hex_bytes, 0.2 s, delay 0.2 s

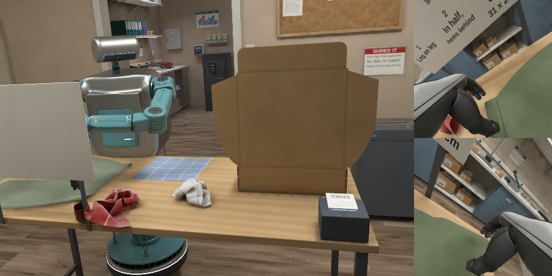R -899 468 1208, 0 100 0, -44 0 -90, 63, tips 15 7 124, 21 85 125, 4 85 125. L -508 474 1207, -1 100 1, -7 -1 100, 63, tips 15 -8 124, 21 -85 125, 4 -85 125. Base. Camera 536, -2 27 96, 100 7 0

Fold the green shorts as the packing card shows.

8008008008008008006668007CF8008008258008008148007FE8028048008008006567FA8618068007AD8068007DD805800800800
